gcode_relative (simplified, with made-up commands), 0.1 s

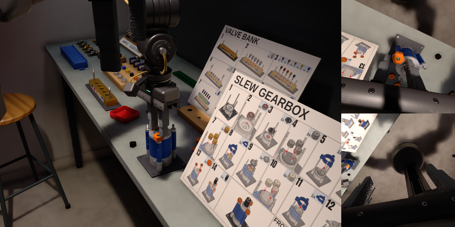R 367 -19 444, 0 0 -100, -25 -97 0, 110. L 418 326 130, 0 0 -100, -53 85 0, 31. Camera 385 -447 567, 7 89 -46, 100 -9 -1

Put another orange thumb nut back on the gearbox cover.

T2 G91 G1 X7.7 Y5.3 Z8.2 A0.1 B0.1 C10.3 S31.4
